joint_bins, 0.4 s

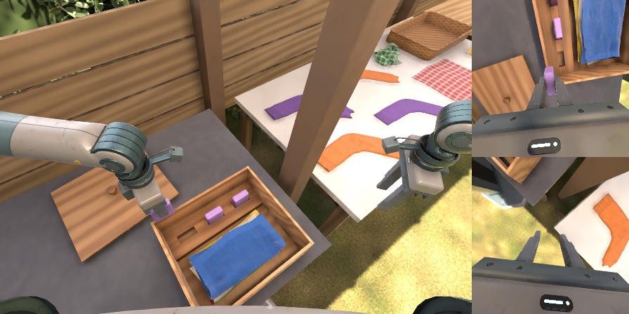R joints 56 76 -68 135 76 -87 -14, 395 -382 208, 0 0 -100, 95 -30 0, 50. L joints 76 48 -99 142 -111 86 38, 374 197 178, 0 0 -100, -85 -53 0, 22. Torso joints 840. Base. Head 0 54. Camera 128 -1 755, 58 0 -81, 0 -100 0

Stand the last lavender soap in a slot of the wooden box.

128 128 128 128 128 128 128 99 112 105 123 126 109 134 154 35 128 128 128 128 128 128
